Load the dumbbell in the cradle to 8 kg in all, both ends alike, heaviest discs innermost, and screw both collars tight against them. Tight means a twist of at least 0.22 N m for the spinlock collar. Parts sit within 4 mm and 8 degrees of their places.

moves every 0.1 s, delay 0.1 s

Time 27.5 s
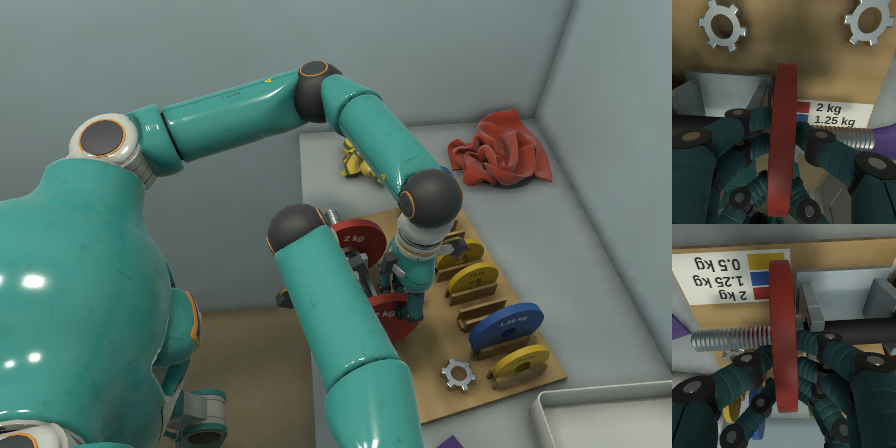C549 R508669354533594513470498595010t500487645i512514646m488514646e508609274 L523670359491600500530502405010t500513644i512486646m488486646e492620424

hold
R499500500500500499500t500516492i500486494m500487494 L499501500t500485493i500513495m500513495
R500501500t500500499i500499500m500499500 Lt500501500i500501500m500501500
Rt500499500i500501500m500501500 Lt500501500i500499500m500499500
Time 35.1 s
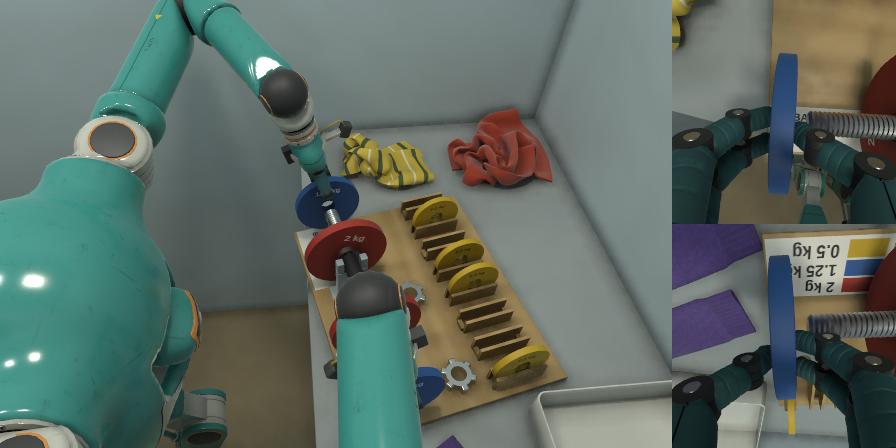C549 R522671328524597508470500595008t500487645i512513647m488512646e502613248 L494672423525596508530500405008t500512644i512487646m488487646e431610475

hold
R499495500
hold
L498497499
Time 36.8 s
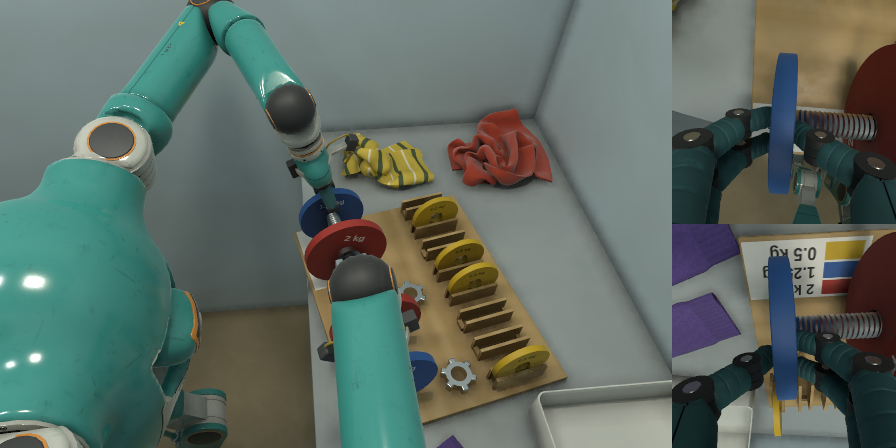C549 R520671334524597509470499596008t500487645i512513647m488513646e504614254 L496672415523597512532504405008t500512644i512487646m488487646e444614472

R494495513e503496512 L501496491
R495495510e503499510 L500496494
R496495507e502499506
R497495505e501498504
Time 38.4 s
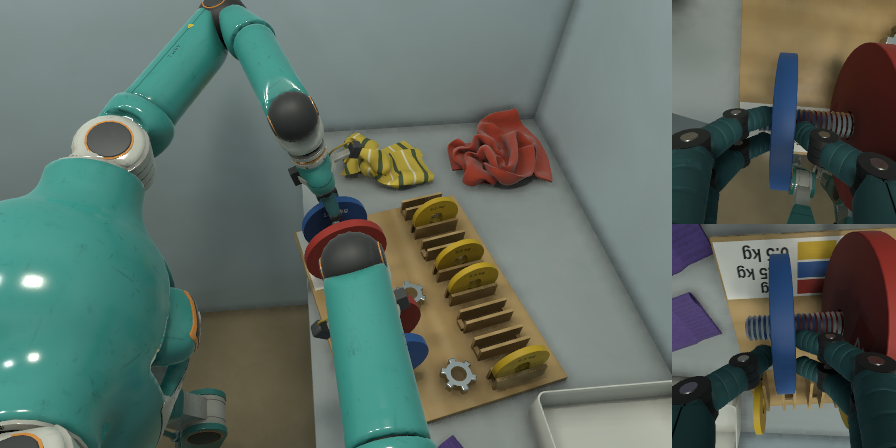C549 R518670341524597509470499596014t500484645i512515647m488515647e506612261 L497670411524596512532504405014t500516645i512484646m488484647e449614470

R505474495500500501500t500482500i500519498m500519499 L505469500499496501500t500520500i500483500m500483500
R511484497499498502500t500476500i500529497m500525499 L518473491497488502500t500528500i500476500m500477500
R517495500499497503500t500478500i500523499m500522500 L531480481495480502500i500478500m500478500e535494479
R522505501498496504500i500513500m500513500 L539488475494474502500t500512500e542498473
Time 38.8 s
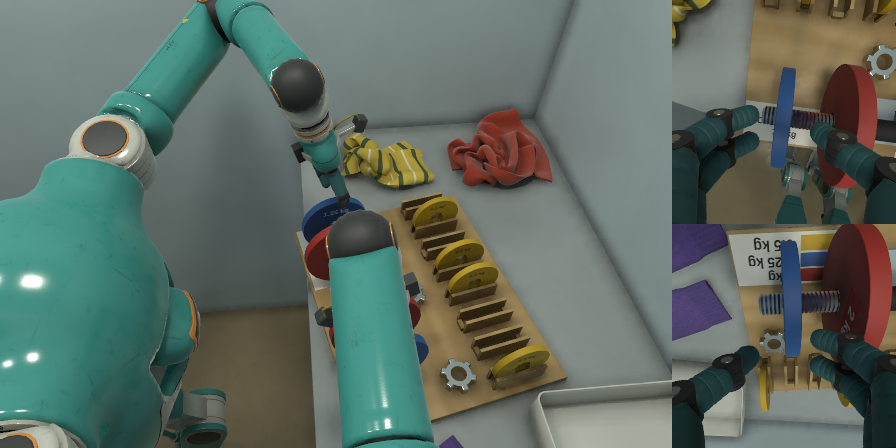C549 R520659340523597509469499595047t500468645i512533646m488532646e504608259 L501658410522597511540502408048t500534645i512469647m488469647e452610467

R524511503498496504500i500503501 L541494472494470502500e544502468
R525516506498495504500 L540503471494466502500e540503468
R525521507497494505500 L538510471493463502500
R525525507497493505500e506513517 L533519473494462502500
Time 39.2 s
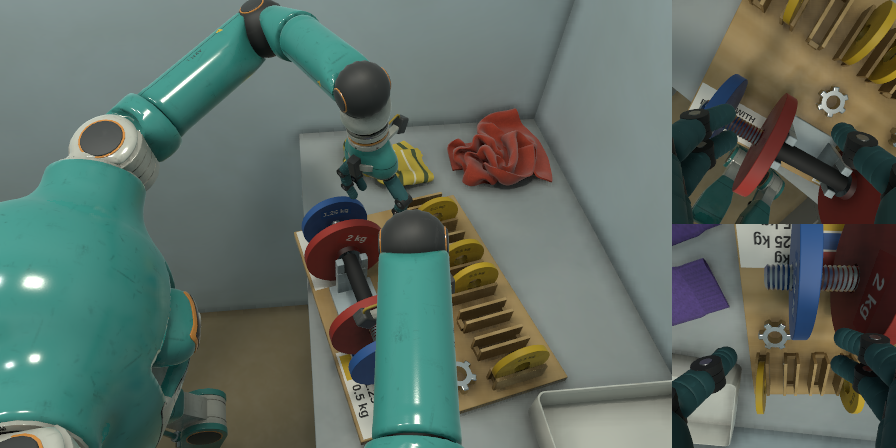C549 R530664341516599507463499593073t500455645i512545646m488545646e507612263 L518655398513599509576496435073t500546645i512455646m488455647e470610454

R525527506497493504500e505512517 L528528475495462502500
R523528505498493504500 L522536477495462502500
R521530505498493505500 L515541481495463501500
R519528504498493504500 L509544485496465501500
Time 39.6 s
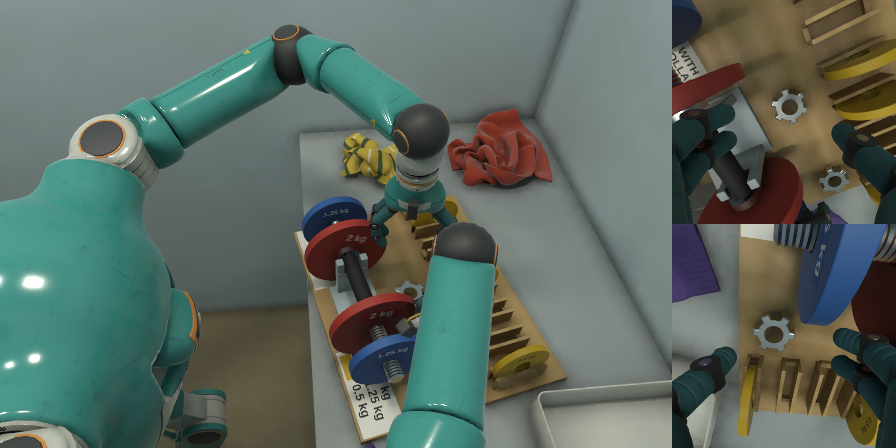C549 R541676344507600504453500588073t500454645i512545647m488545646e509619272 L531667387504600505599497488074t500546645i512455646m488455647e482616442

R516526502498494503500 L504543488497469501500
R512520500498495502500 L500535492498476501500
R508513500499496501500 L499525495498484500500
R504506500 L499513497499492500500
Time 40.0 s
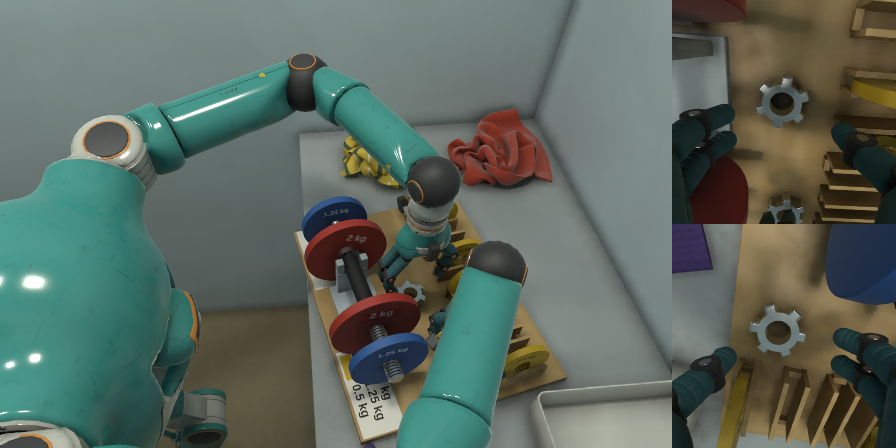C549 R548688345500600501445500584073t500454645i512545647m488545646e510626279 L533686381500600502594499535074t500546645i512455646m488455647e486626438

L499504499
hold
hold
hold
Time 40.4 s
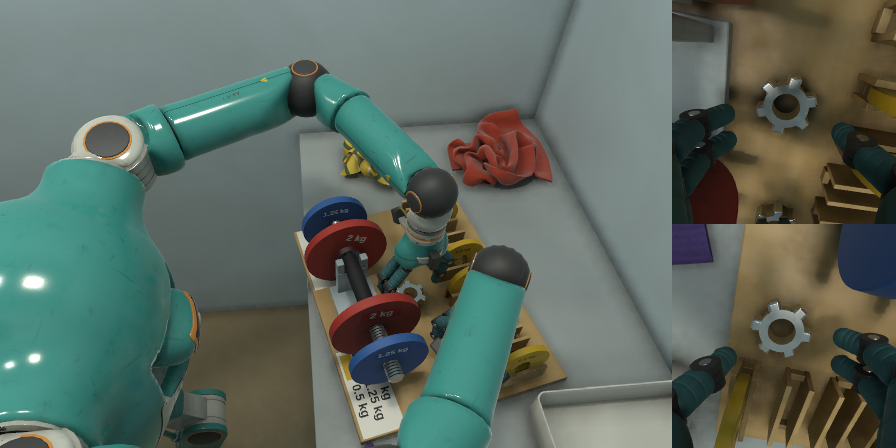C549 R549689345500600501444500583073t500454645i512545647m488545646e510627280 L533689380500600501591500541074t500546645i512455646m488455647e486628438

hold
L501499501
R501499500
hold
hold
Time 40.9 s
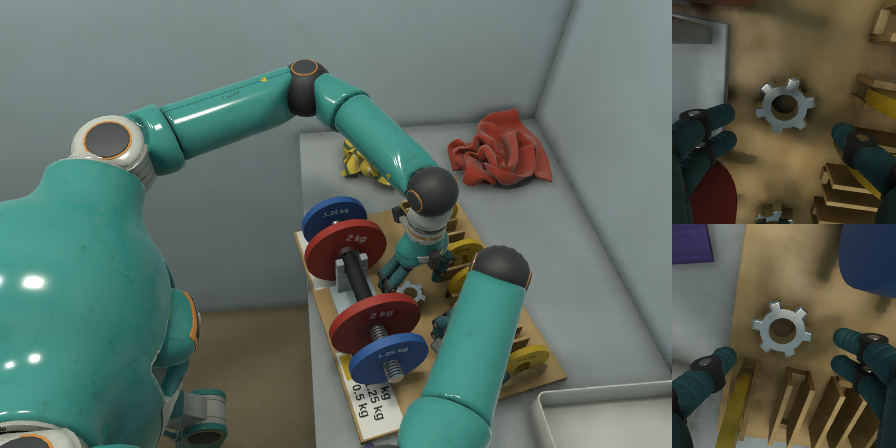C549 R549689345500600501444500583073t500454645i512545647m488545646e510627280 L533689381500600501591500541074t500546645i512455646m488455647e486628438

hold
R500507500499500500500t500505500i500495500m500495500 L500507500499501500500t500495500i500505500m500505500
R500514500 L500514499
R500518500t500505500i500495500m500495500 L500517500500501500500t500495500i500505500
R501516500500500501500t500505500i500495500m500495500 L500516500t500495500i500505500m500505500
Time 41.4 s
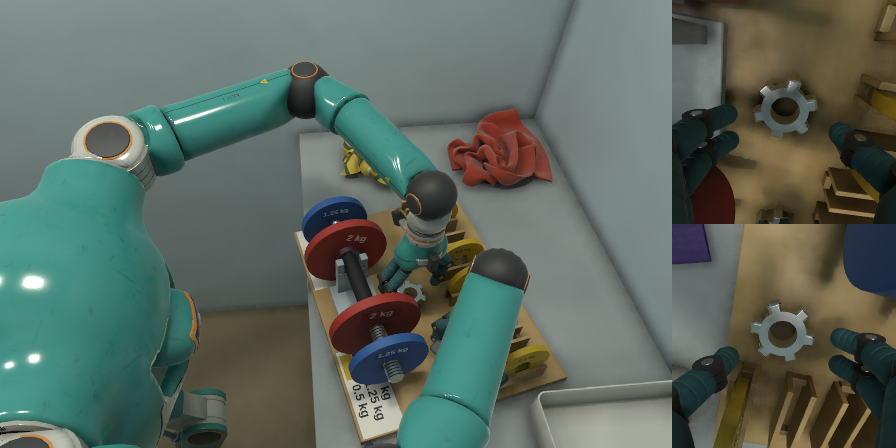C549 R549692345500600500444500583067t500458645i512542647m488542646e510629280 L533692380500600500592500540068t500543645i512458646m488458647e486630438

R500513500t500505500i500495500m500495500 L500512500t500495500i500505500m500505500
R500508500t500505500i500495500m500495500 L500508500t500495500i500505500m500505500
R500504500t500505500i500495500m500495500 Lt500495500i500505500m500505500
Rt500505500i500495500m500495500 Lt500495500i500505500m500505500
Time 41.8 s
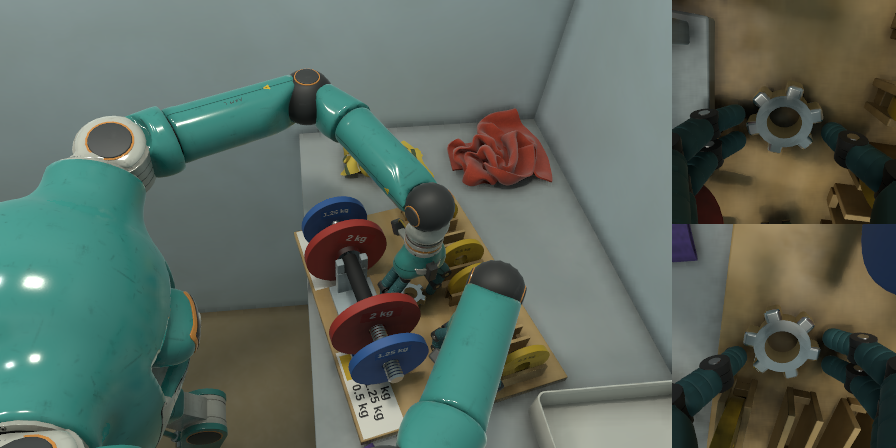C549 R549698345499600500444500583056t500463645i512537647m488536646e510632281 L533698381500600500592500540057t500537645i512463646m488463647e486632438

Rt500505500i500495500m500495500 Lt500495500i500505500m500505500
Rt500505500i500495500m500495500 Lt500495500i500505500m500505500
Rt500505500i500495500m500495500 Lt500495500i500499500m500505500
Rt500505500i500495500m500495500 Lt500495500i500499500m500506500
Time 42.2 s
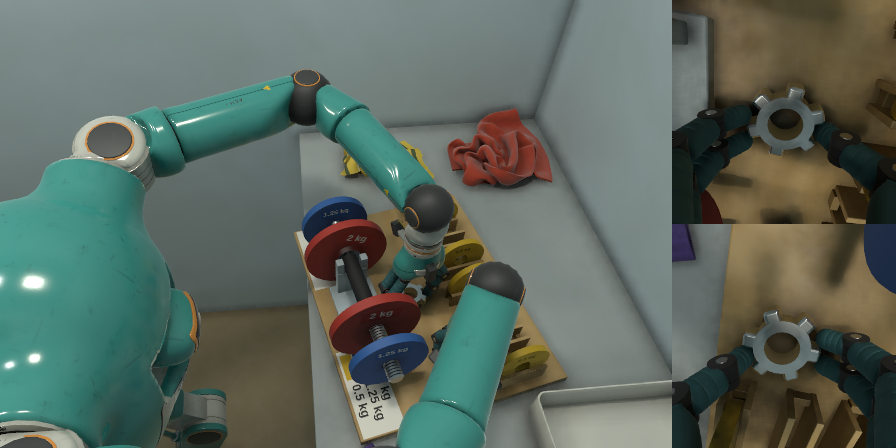C549 R549698345499600500444500583045t500469645i512531647m488531646e510633281 L533698380500600500592500540046t500531645i512468647m488468647e486632438

Rt500499500i500495500m500501500 Lt500498500i500498500m500501500
Rt500499500i500495500m500501500 Lt500488496i500511498m500510497
Ri500494500 Lt500476491i500521495m500520494
Ri500494500 Lt500467485i500528491m500528490
Ri500494500 Li500523492m500526491
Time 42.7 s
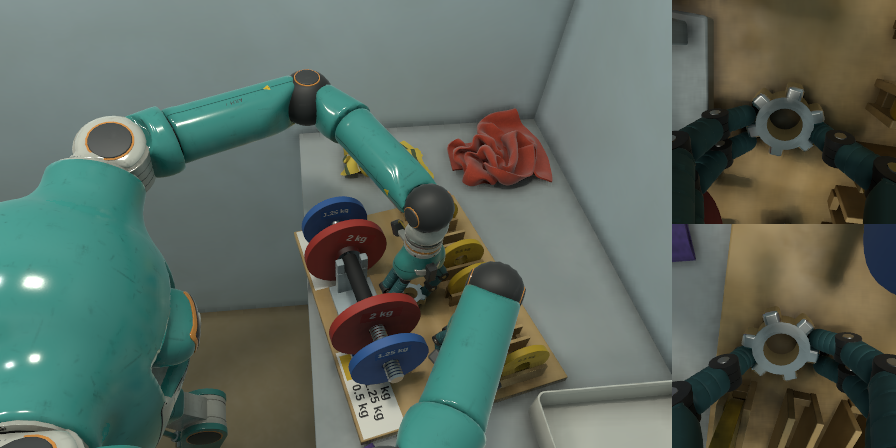C549 R549698345499600500444500583042t500469646i512526647m488531647e510633281 L533698381500600500592500540038t500527645i512473646m488471646e486632438

Rt500507498i500495498m500495499 Lt500471487i500526492m500520494
Rt500521494i500486495m500485496 Lt500478492i500523494m500507499
Rt500532487i500477490m500476492 Lt500479492
R500498500t500531487i500476491m500477493 L500499500i500523493
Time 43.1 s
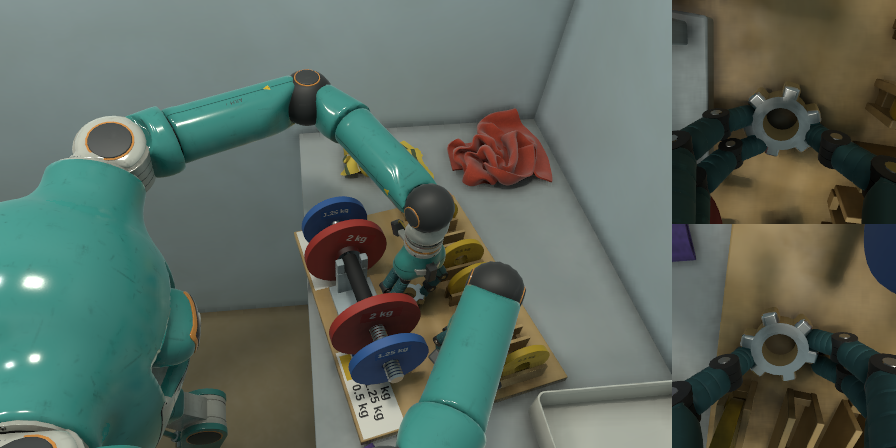C549 R549698345499600500444500583038t500471645i512524647m488528646e510633281 L533698381500600500592500540030t500523644i512471646m488480645e486632438

R500490500t500524491i500480493m500483495 L499491500
R500480500t500522492i500481493m500485496e500486499 L500481501499500500500
R500475498502499503500 L502473506496497499500t500478491i500525492m500510497
R499474496505497508500t500523492i500479493m500483496 L503470515493493499500
